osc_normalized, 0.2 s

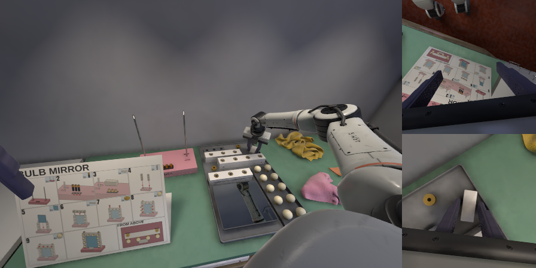R 472 -700 28, 13 -31 -94, -93 -37 0, 42. L 413 153 380, 0 0 -100, 0 100 0, 128. Base. Head -37 33. Camera 141 -54 567, 67 -51 -55, -60 -80 0

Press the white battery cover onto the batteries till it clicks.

[0.000, 0.000, -0.001, 0.000, 0.000, 0.000, 0.97, 0.000, 0.000, 0.000, 0.000, 0.000, 0.000, -1.00, 0.000, 0.000, 0.000, 0.000, 0.000]
